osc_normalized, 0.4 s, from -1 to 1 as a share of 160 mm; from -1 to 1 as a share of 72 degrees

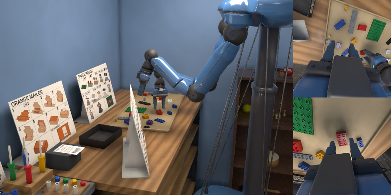R 480 -146 56, 0 0 -100, -92 -39 0, 44. L 562 58 207, 27 -9 -96, -1 -100 9, 44. Base. Camera 251 1839 706, 15 -95 -28, -99 -15 0

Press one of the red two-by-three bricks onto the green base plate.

[0.001, -0.003, -0.153, 0.002, 0.001, 0.003, 0.07, 0.000, 0.000, 0.000, 0.000, 0.000, 0.000, 0.07, 0.000, 0.000, 0.000]
